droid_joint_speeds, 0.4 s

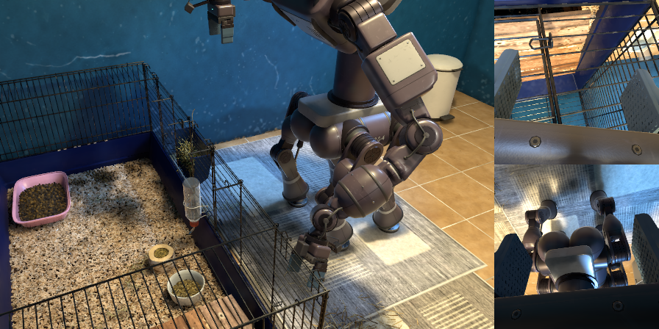R joints 127 66 -60 140 99 -98 104, 539 -96 882, 0 0 -100, 0 -100 0, 94. L joints 25 48 -5 85 9 -37 28, 564 534 372, 47 27 -84, -1 95 30, 94. Torso joints 16. Camera 1097 1265 1316, -37 -76 -54, -90 43 1

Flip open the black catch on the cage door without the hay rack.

[0.00, 0.00, 0.00, 0.00, 0.00, 0.00, 0.00, 0.00, 0.27, -0.30, 0.01, -0.51, -0.40, 0.29, 0.03, 0.00, 0.000]
